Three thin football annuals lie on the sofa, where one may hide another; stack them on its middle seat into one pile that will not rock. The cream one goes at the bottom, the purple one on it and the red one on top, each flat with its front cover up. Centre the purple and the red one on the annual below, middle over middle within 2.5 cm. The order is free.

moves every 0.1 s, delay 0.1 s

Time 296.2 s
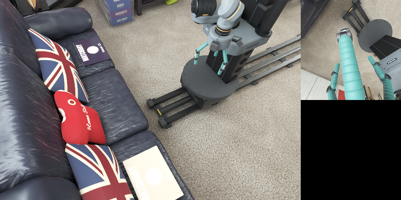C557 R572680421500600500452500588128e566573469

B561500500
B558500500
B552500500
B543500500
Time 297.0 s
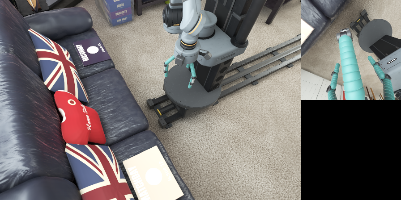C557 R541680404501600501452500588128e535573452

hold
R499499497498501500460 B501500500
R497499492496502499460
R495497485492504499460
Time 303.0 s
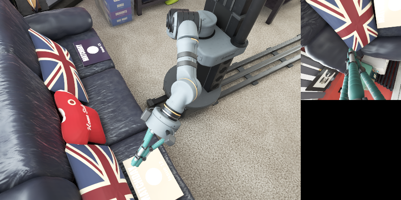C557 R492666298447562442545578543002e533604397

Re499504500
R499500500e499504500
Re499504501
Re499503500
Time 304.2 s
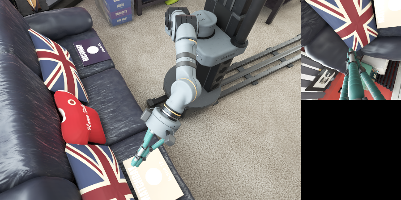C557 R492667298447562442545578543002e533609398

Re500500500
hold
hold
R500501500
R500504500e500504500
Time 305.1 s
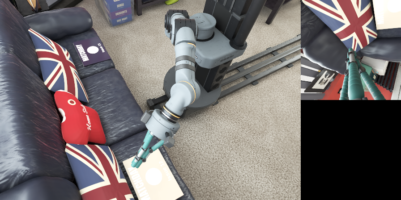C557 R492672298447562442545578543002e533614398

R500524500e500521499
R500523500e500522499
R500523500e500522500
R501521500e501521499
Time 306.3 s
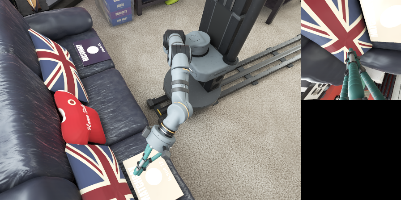C557 R492703298447562442545578543002e532644398

R500520500e500521500
R500521500e500522500
R500522500e500522500
R500522500e500522500
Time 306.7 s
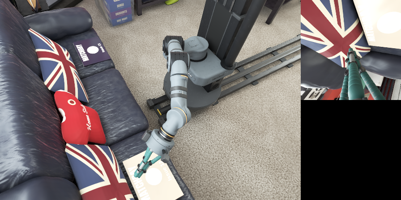C557 R492711298447562442545578543002e532651398

R500521500e500521500
R500521500e500521500
R500521500e500521500
R500522500e500521500
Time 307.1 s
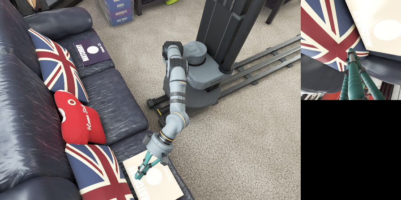C557 R492720298447562442545578543002e533661398

R500521500e500521500
R500521500e500521500
R500520500e500521500
R500521500e500521500
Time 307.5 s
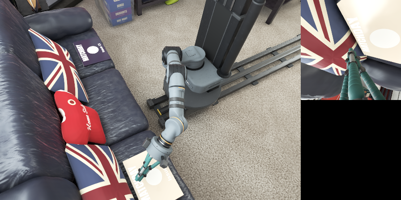C557 R492730298447562442545578543002e533670398

R500519500e500520500
R500516500e500518500
R500511500e501514500
R500507500e500510500
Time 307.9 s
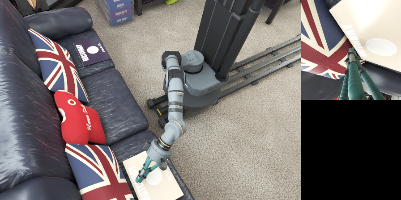C557 R492738298447562442545578543002e533680398

R500504500e500503500
hold
hold
hold
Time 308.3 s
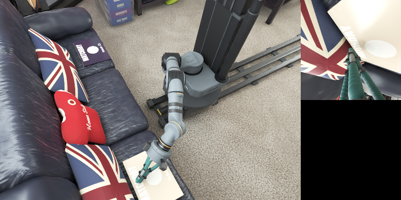C557 R492739298447562442545578543002e533681398

hold
R497501506502500501500
R493501514504500503500
R487502525507499505500
R482502535510499507500
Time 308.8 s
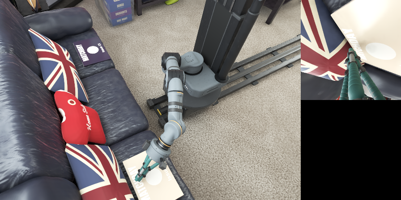C557 R491739301446563444543578545002e532680400

R478503543513499508500
R476503546514499508500e492490521
R477503543513499508500
R480504538512499507500
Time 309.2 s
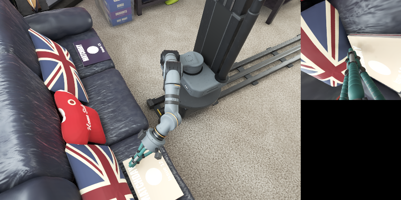C557 R482740318439564454533574559002e529674409

R487508526509500505500
R493512514505500503500
R497516505
R499517501
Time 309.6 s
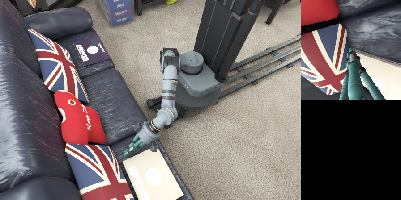C557 R475744330434565461526568569002e527674413

R503514498
R507509496
R510505493
R512501492
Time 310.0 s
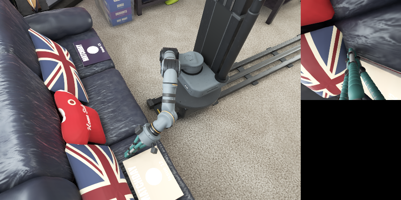C557 R477749329434565461526568569002e529676411

R515500491
R516500490
R515500490
R514500491
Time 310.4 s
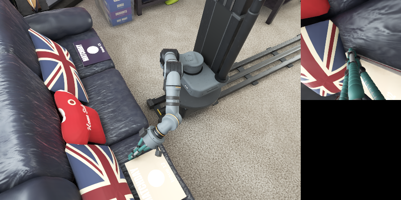C557 R482749326434565462526568569002e531677409

R513500492
R511499493
R507495496
R502489499
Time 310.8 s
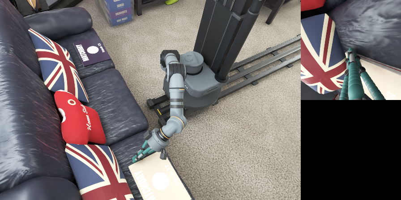C557 R487749323434565461526568569002e534677406

R498482501
R498478501e499492505
R502482493498501498500
R507489483495501496500
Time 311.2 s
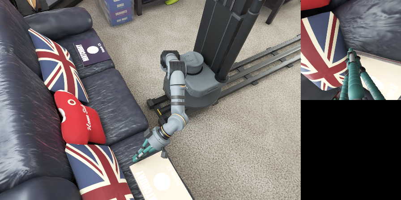C557 R487741323435565461526568568002e534674407

R512495472492501495500
R516499464490501494500
R518500459488501493500
R519500458487501492500
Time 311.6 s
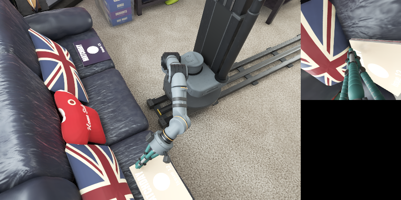C557 R492739312439566456533572561002e536676402

R518500461488501492500e505516483
R515499466490501494500e505516486
R510499476492500496500
R506500486495500497500
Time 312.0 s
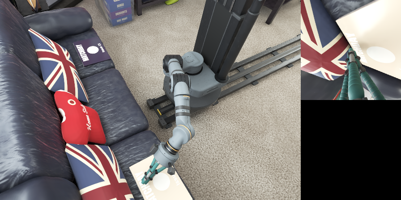C557 R500739295445564446543577548002e538682393

R502500494
hold
hold
hold
R497501497
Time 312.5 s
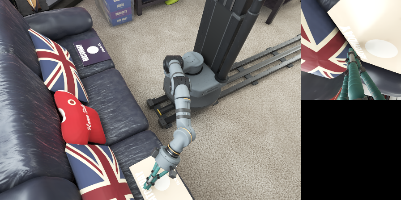C557 R501739291447563443545578544002e539684391

R492502494499500500500
R486503491
R481503488499500501500
R483506489
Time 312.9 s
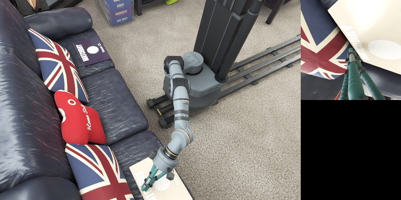C557 R498739289447563443545578544002e537685389

R488507492
R494508496
R498510498
R500509500
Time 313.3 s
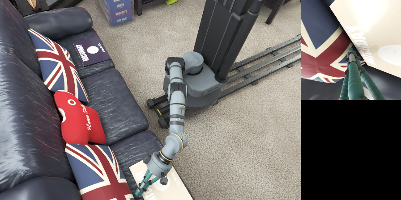C557 R492742285446562443545578543002e535689386

R500507500
R503504502
R506504503
R512504506e504502506
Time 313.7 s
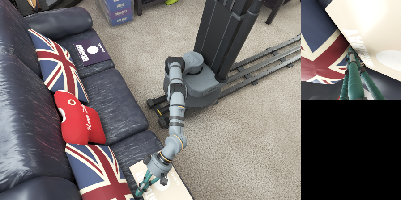C557 R493745285446562442544579543002e535690386

R516504508
R518504509
R518504509
R518504510
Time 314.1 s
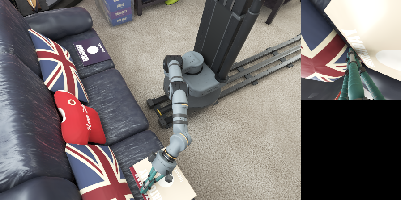C557 R499745288446561442544579543002e537690389

R517504510
R513504507
R509503504
R505498502
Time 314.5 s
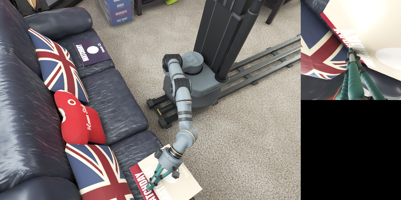C557 R505745292446561442544579543002e540688392

R502491501
R502483502
R503477502
R503484502
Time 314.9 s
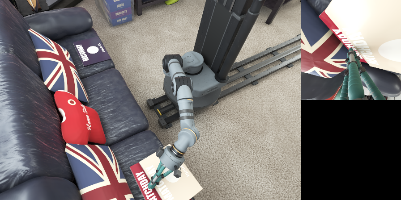C557 R507741293446562443544578543002e541684393

R501495501500500500500
hold
hold
B496500500
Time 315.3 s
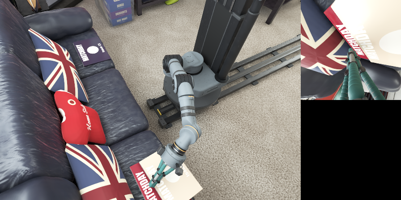C557 R508737293447562443544578543002e542682394

B486500500
B473500500
B459500500
B449500499
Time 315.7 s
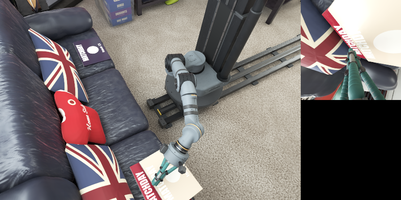C557 R515737297447562443545578543002e551682399

B443500499
B441500500
B442500500
B448500500
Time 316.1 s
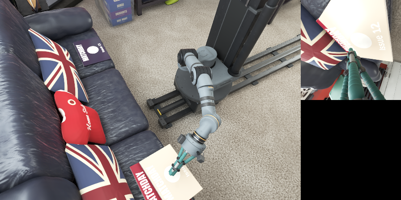C557 R534737307446562443545578543002e568682408

B457500500
B469500500
B483500499
hold
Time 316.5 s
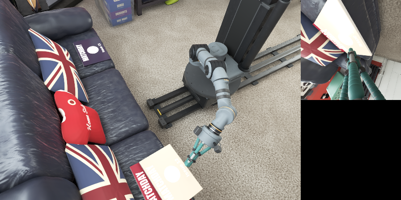C557 R551737317446562443544579543002e586682417

hold
hold
hold
hold
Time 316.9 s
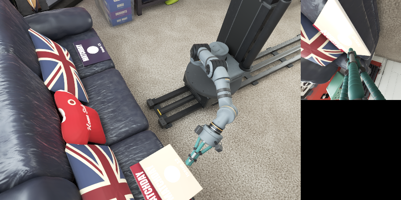C557 R552737317446562443545578543002e586682418

hold
R501502501499501502540
R502504502497501504500
R504507503495502507500
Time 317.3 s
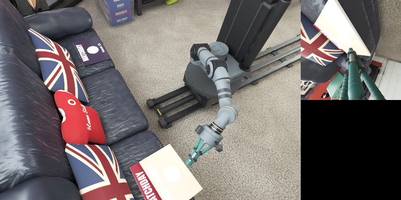C557 R552738318445560442543580542006e587682418

R506509505493503509500
R509511506491504512500
R508511507490505513500
R509512507490504513500
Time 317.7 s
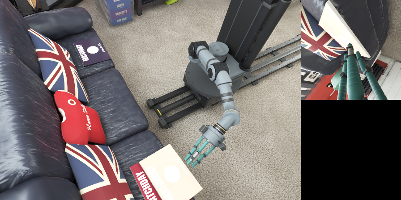C557 R555742320432541439530591528042e593694420

R508512507489504514500
R508513506489505514500
R508514506490505513500
R504515504490505513500
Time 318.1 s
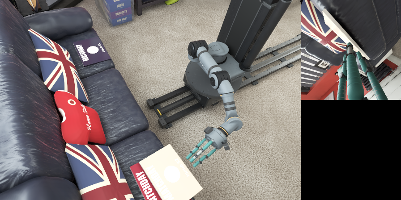C557 R559748323422517439512599511042e600710419

R500517501490505514500
R498519499490504513500
R497518499491504512500
R494513498493503509500
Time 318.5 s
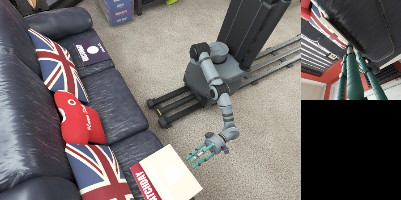C557 R558755323418492444493600496042e603732413

R493508496495502506500
R489502494498501503500
R488500492500500501500
R485498491
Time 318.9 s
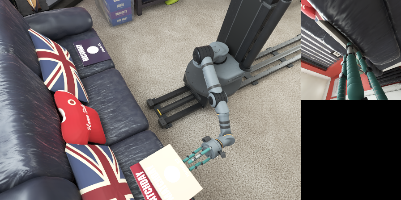C557 R555757321417485446487599492042e603738410

R486498490
R488497492
R491498494
R495499496
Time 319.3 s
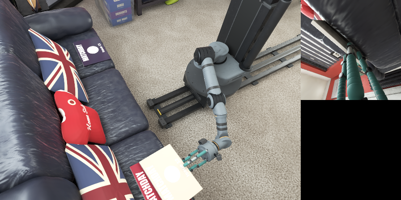C557 R549756317417485446487599492042e600738407

R498500499
hold
R500501500500500500460
R500501500500500500460
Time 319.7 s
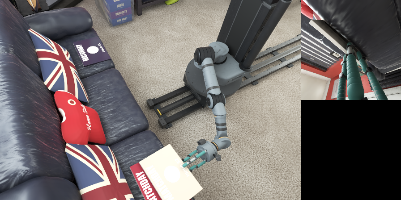C557 R548756317417485446487599492042e599738407

R500500500500500500460
R500499500500500500463
hold
hold
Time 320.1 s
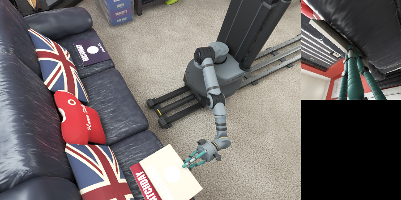C557 R548756317417485446487599492021e599738407

hold
hold
hold
hold
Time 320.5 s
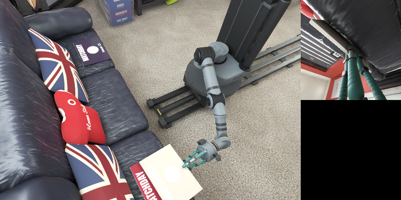C557 R548756317417485446487599492020e599738407

hold
hold
R499495501
R498488503
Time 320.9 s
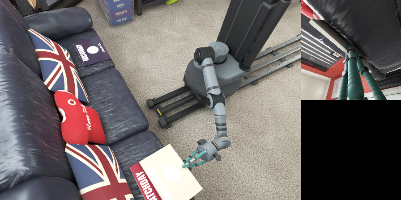C557 R548756317417485446487599492020e599738407

R495475508
R493467513
R487473523
R482484532
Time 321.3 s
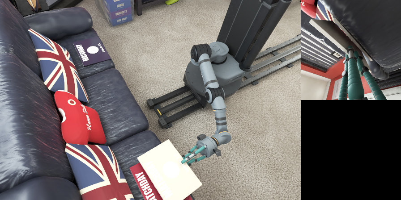C557 R545746323417487445489599493020e595727414

R476492539499502501500
R475496544
R474498546499502501500
R473498546499502501500
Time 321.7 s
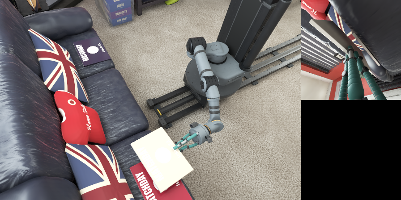C557 R536744339417487446489599493020e589723426

R474498545
R474498545500502501500
R474498545500503500500
R473497546
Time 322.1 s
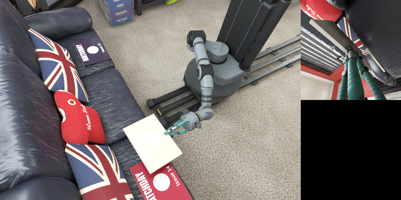C557 R524744359416488447490599494020e584716441

R474498546499502501500
R473498546499502501500e487481519
R474498545500502500500e485477511
R473498545500503500500e484479511
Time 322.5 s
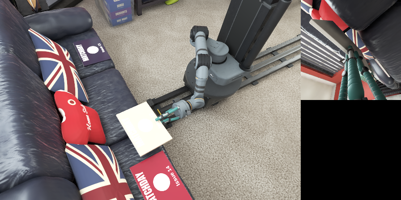C557 R512744381415490448491599495020e578704455

R472499545e482485513
R473498545499502501500e481488514
R473498546499503500500
R473497546
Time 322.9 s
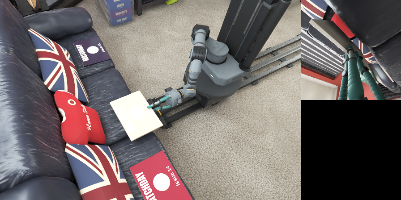C557 R502744399414491450492600495020e572699460

R473500546500502501500
R473499546500502501500
R475500544500502500500
R476503542
